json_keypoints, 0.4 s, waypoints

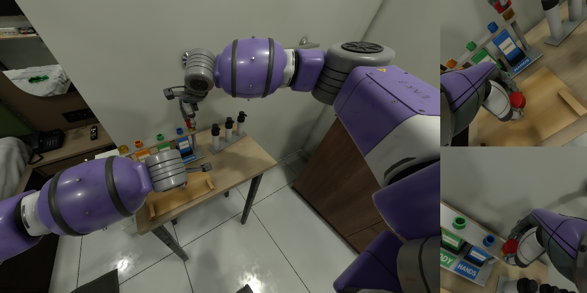R 622 -156 148, 0 0 -100, 100 0 0, 29, tips 15 25 124, 24 68 125, 7 69 125, -10 42 56. L 488 -54 22, 0 0 -100, -100 8 0, 33, tips 15 -22 125, 24 -71 125, 6 -70 125, -10 -40 66. Base. Head -29 45. Camera 184 -39 455, 62 -34 -70, -48 -88 0
{"right": {"points": [622.0, -155.6, 267.6, 598.0, -155.8, 147.6, 646.9, -155.6, 147.7], "thumb": [14.8, 24.5, 124.4], "index": [23.8, 67.9, 124.9], "middle": [6.7, 69.1, 125.5], "ring": [-10.0, 42.3, 56.2]}, "left": {"points": [488.4, -53.4, 142.2, 461.6, -51.4, 22.3, 514.5, -55.6, 22.1], "thumb": [15.2, -22.5, 124.5], "index": [23.8, -70.7, 125.4], "middle": [6.0, -70.4, 125.2], "ring": [-9.8, -40.3, 65.9]}, "base": [0.0, 0.0, 0.000], "head": [-0.499, 0.781]}

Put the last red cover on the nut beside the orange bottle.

{"right": {"points": [622.1, -155.6, 267.7, 605.3, -155.6, 147.7, 639.2, -155.3, 147.7], "thumb": [15.9, 38.9, 120.3], "index": [22.9, 61.7, 123.4], "middle": [6.5, 62.1, 123.2], "ring": [-9.9, 41.9, 56.8]}, "left": {"points": [493.4, -48.3, 182.3, 474.8, -47.0, 62.3, 511.1, -49.9, 62.2], "thumb": [15.6, -30.5, 123.3], "index": [23.4, -66.0, 124.5], "middle": [6.0, -66.3, 124.1], "ring": [-9.8, -40.3, 64.4]}, "base": [0.2, -0.2, -0.001]}
